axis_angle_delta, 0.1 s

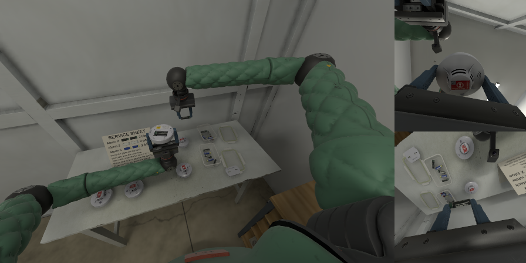R 698 -131 356, 18 -13 -97, 18 98 -9, 48. L 569 -2 379, 0 0 100, 0 100 0, 99. Base. Head -17 42. Camera 145 -26 759, 70 -22 -68, -29 -96 0

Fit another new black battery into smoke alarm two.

right position: -3.9 3.6 4.5; rotation: -0.18 0.74 -0.65 3.8; gripper: 3.8
left position: 0.0 0.0 0.0; gripper: 8.9
base: 0.0 0.0 0.0
head: 0.1 0.0
